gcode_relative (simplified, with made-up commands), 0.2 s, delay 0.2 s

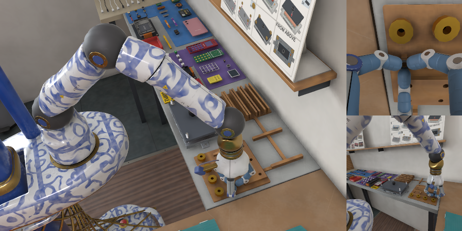R 442 -321 861, -1 -1 -100, 60 80 -1, 9, tips 0 -12 132, 12 6 133, -11 6 132. Base. Camera 189 -841 1695, 18 72 -68, 91 -38 -17

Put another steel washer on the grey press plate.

G91 G1 X0.6 Y3.6 Z32.2 A0.0 B0.0 C0.0 S0.0
